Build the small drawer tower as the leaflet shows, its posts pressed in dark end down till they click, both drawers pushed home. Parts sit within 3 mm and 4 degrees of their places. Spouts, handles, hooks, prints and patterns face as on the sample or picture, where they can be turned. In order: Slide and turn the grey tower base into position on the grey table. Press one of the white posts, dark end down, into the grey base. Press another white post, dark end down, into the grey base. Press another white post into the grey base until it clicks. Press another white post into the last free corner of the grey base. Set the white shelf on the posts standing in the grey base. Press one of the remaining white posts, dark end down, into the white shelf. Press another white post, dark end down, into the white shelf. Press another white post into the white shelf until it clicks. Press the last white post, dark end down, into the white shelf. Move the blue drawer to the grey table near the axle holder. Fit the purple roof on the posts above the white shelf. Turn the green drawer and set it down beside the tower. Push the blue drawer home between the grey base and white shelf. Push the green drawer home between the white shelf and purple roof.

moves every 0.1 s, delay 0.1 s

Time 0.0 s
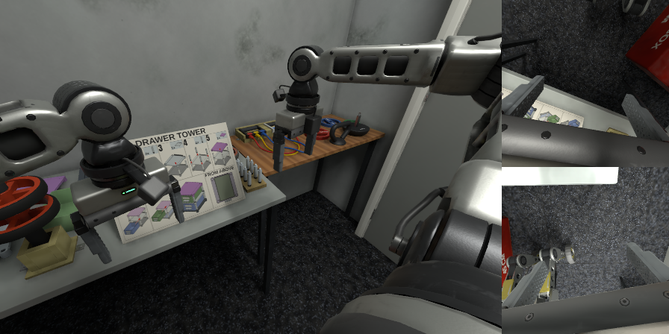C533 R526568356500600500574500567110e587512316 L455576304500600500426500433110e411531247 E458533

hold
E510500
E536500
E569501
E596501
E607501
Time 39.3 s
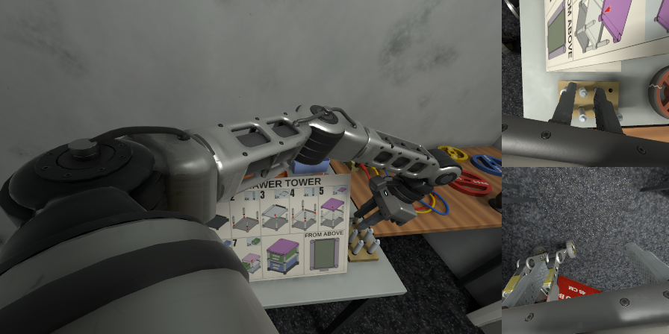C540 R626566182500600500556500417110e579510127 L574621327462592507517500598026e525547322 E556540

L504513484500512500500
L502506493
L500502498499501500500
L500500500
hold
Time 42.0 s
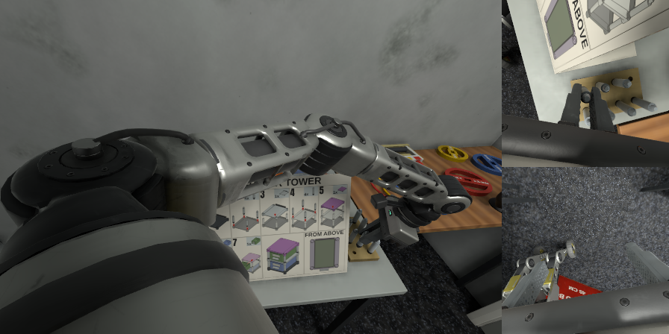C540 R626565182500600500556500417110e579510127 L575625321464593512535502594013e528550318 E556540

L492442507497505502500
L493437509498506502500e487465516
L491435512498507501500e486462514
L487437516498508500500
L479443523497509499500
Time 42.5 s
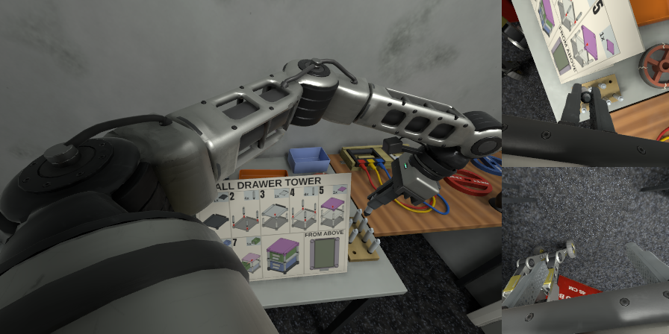C540 R626565182500600500556500417110e579509128 L570592326464592512545506589013e521531328 E556540

L472449529497510499500e463466520
L464460535498511499500e458469520
L459470540498511499500e451481521
L455483544497511499500e448494521
L453493546498511500500e449501518
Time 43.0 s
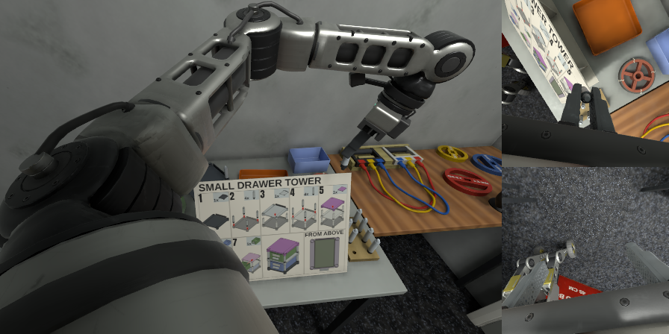C540 R626565182500600500556500417110e579510128 L553570344469594514562509578013e500517339 E556540

L453503546499510500500e451505514
L454510546499509500500e453508510
L454517545499509501500e457512507
L455521545499509501500e462515505
L456526543499508502500e464515502
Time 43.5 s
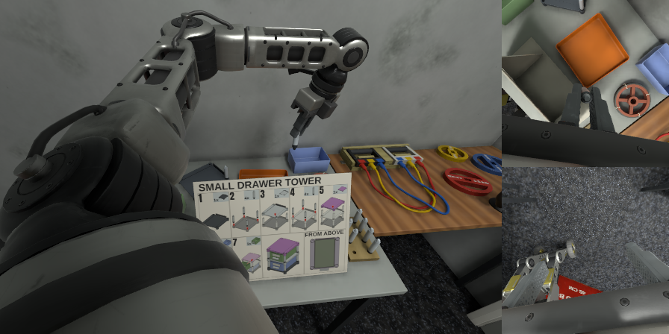C540 R626565182500600500556500417110e579510127 L527575368472595516575511565013e474520346 E556540

L456530542500507501500e467513500
L457533540500507501500e470517499
L457535538500507501500
L458537536500506501500
L458539534500506501500
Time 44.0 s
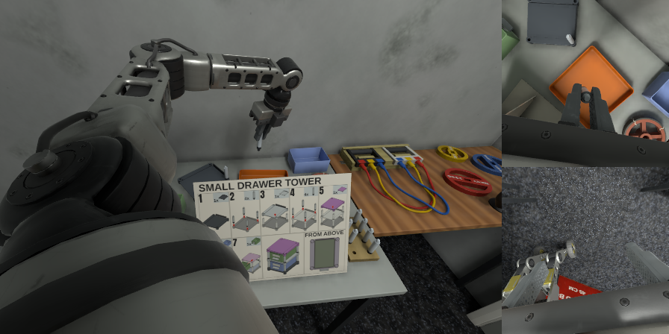C540 R626565182500600500556500417110e579510127 L504592390472594519583513555013e457529346 E556540

L458541532501505501500
L458542530501505500500
L457542528501505499500
L456541526502505499500
L453539524503506498500
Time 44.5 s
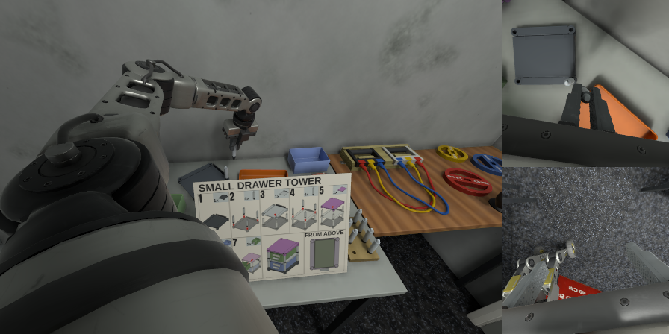C540 R626565182500600500556500417110e579510127 L481614406474594522587514547013e450536344 E556540

L453536521504507496500
L455528516506507494500
L461520510506506494500
L473513506505504495500
L484508503503503496500
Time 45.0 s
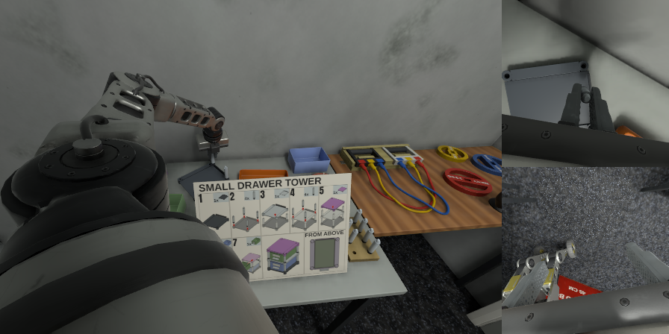C540 R626565182500600500556500417110e579510127 L457630414484593532593503537013e442540341 E556540

L493503501
L498501500
hold
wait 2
L499501506501500500500
L498502513
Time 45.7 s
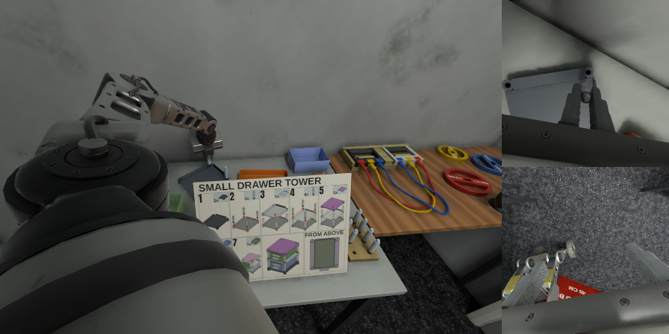C540 R626565182500600500556500417110e579510127 L455631415487593534594500535013e440540340 E556540

L496503518
L496504520
L497507513
L499509505e514506504
L500509502e510505502
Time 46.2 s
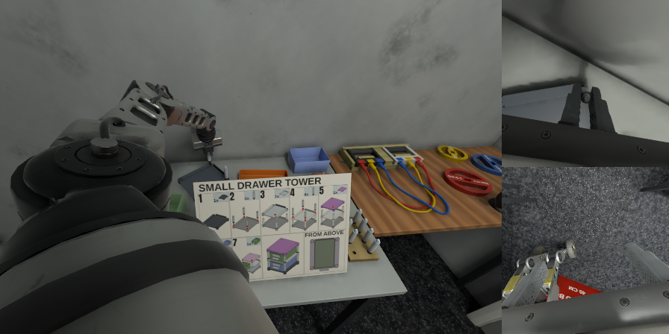C540 R626565182500600500556500417110e579510127 L453633423487593535594500535013e448545343 E556540

L500509501
L500511499
L500511500
L500515500
L500518500
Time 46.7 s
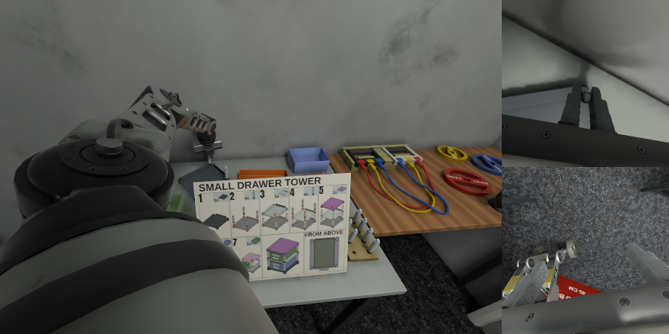C540 R626566182500600501556500417110e579510128 L453637424487592536593499536013e452548344 E556540

L500519499
hold
hold
L500519500
L500520500
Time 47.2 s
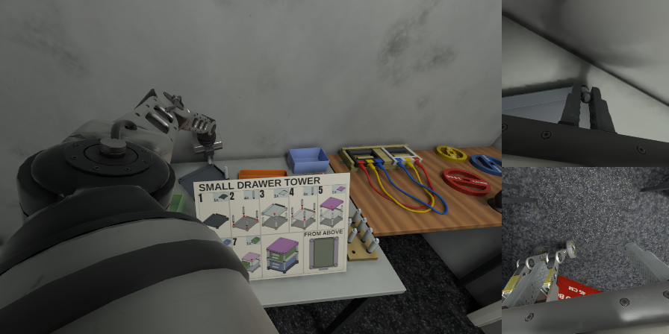C540 R626566182500600501556501417110e579510129 L452637425487592536593499536013e452549345 E556540

hold
hold
L500515500
L500510500
L500506500
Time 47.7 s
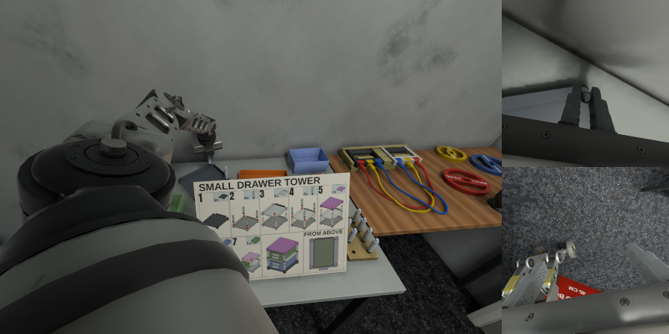C540 R626566182500600501556501417110e579510129 L452637425487593536593499536013e452549345 E556540

L500501500
hold
L500500500500500500513
hold
hold
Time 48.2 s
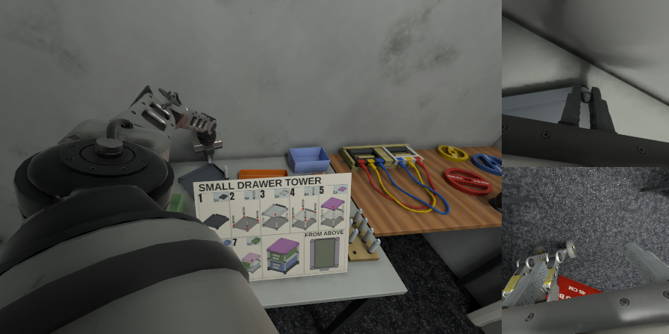C540 R626565182500600500556500417110e579509128 L453637423487593535593500536013e451547344 E556540

hold
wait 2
L500494499
L500486500500501500500
L501478500
L503476500500501500500
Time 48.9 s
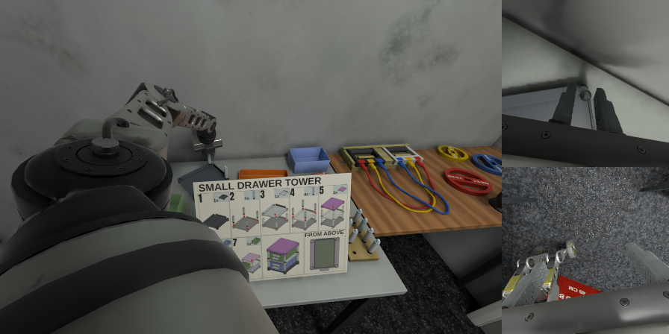C540 R626565182500600500556500417110e579510127 L453634423487593535594500535026e449545343 E556540

L510482500500501500500
L520492501500502500500
L535497500500503499500
L548498498501504499500e517497506
L560497495501505498500e522496507
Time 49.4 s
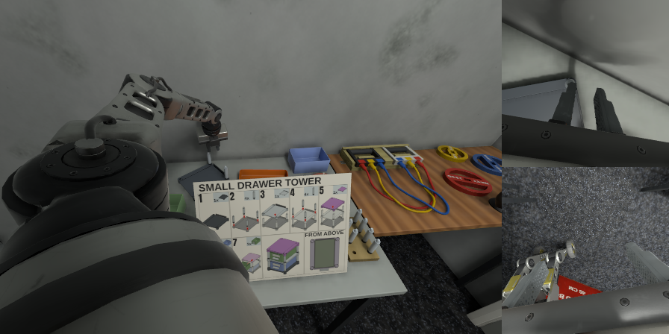C540 R626565182500600500556500417110e579510127 L461626423489593536595499532026e448541343 E556540

L567496493502506497500e524496507
L569497490502506497500
L569496488501506497500
L568496484501506497500
L567496481501506498500
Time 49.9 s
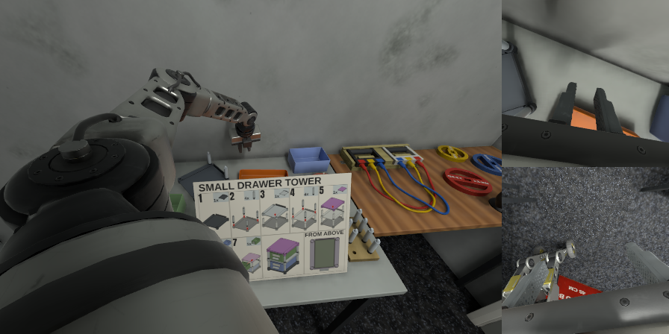C540 R626565182500600500556500417110e579510127 L496624419497592539597494522026e461540346 E556540

L566497477501505498500
L565498474500505498500e535497500
L563498471500504498500
L561498468500504499500
L559500464499504500500
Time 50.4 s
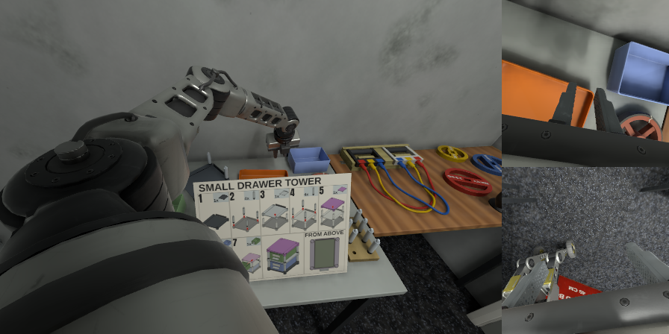C540 R626565182500600500556500417110e579510127 L531623407504592540599490513026e478539347 E556540

L557501461499503500500e538499491
L554501458499502501500
L552502455499502502500
L548504451499502502500
L545504449500501503500e540502479
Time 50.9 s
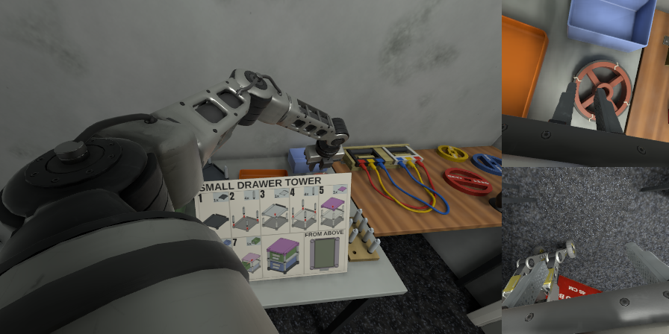C540 R626565182500600500556500417110e579510128 L562623385505592538599492508026e499540342 E556540

L542504447500501504500
L538504446500501504500
L529504449500500503500
L520503455500500503500
L512501468
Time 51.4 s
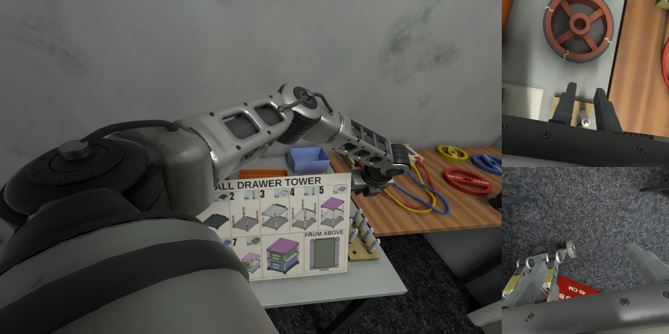C540 R626565182500600500556500417110e579509128 L583625358499592538600498506026e518543330 E556540

L506501480499501501500e508499493
L502501491e503497497
hold
hold
hold
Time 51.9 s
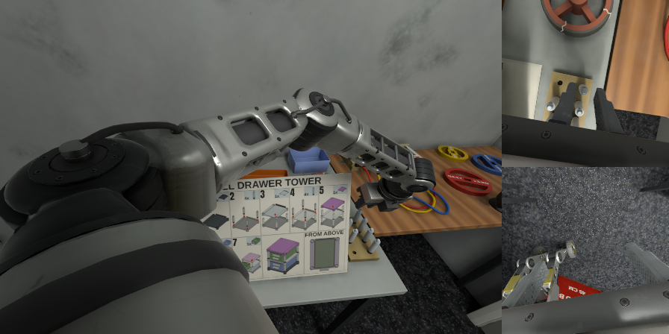C540 R626565182500600500556500417110e579510128 L586626348498593538600500505026e523543326 E556540

L500505502
L500512502499499500500
L500521501
L500526501
L500523501
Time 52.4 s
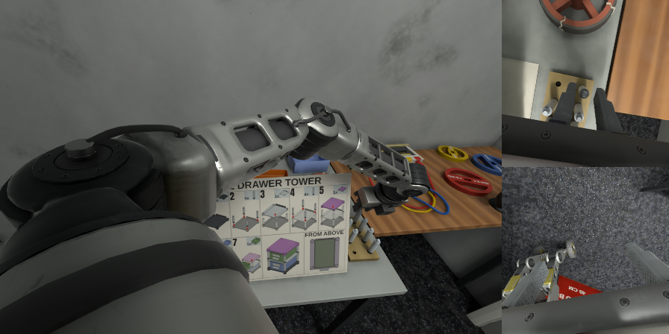C540 R626565182500600500556500417110e579510127 L586632348497593537600500506026e524546324 E556540

L500516500
L500507500
hold
hold
L500500500500500500474
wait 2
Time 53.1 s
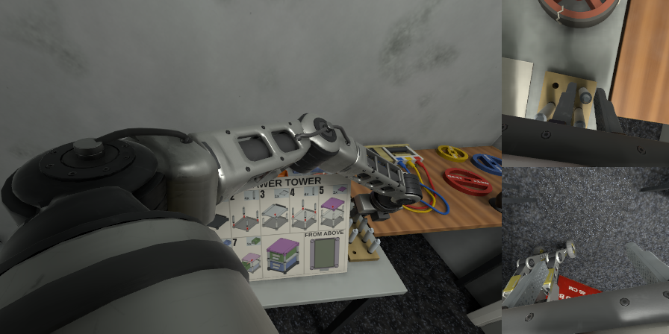C540 R626565182500600500556500417110e579510127 L586638348497593537600500506026e525552321 E556540

hold
hold
hold
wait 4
L500493500
L500487501
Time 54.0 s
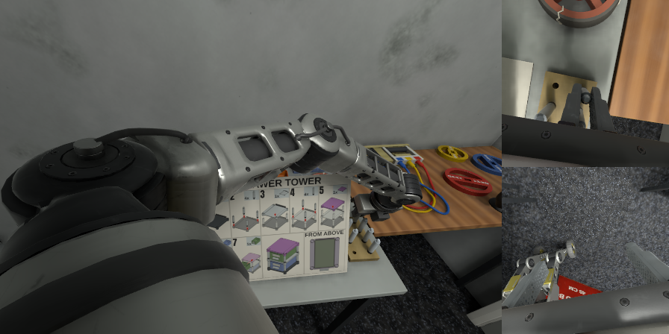C540 R626565182500600500556500417110e579510127 L586638348497593537600500506013e525552321 E556540

L500483505
L497483511501500500500
L494482520501499499500e493485511
L487481528500498499500
L477479536500497500500
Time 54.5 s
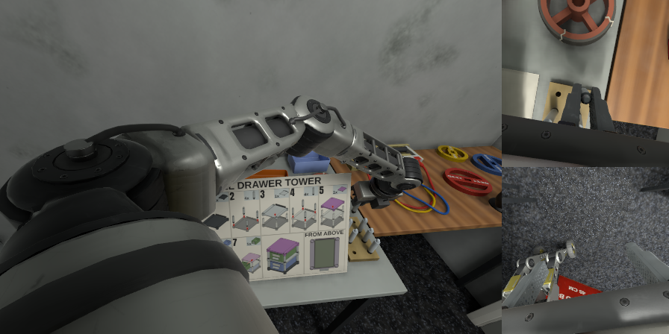C540 R626565182500600500556500417110e579510128 L584628355498593538600499507013e522546326 E556540

L467477541500497500500
L458478542500497500500
L450480539500496500500e456479528
L443485534500495500500e450480524
L439490529499495500500e448486521
